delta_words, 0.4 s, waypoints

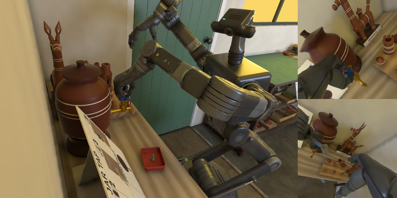R 1 255 884, 0 100 0, -98 0 -20, 96, tips 15 -12 123, 21 106 124, 4 106 125, -13 107 122, -28 104 102. L -68 410 673, -1 100 -1, 98 1 19, 5, tips 20 -32 124, 16 -60 125, 6 -44 67, -10 -40 59, -21 -41 54. Camera 596, 5 52 85, 100 -9 0

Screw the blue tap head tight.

R right 0 L left 1 up 1 cw 13 close 5t497466484i507534481m500499496r500499497l500499497
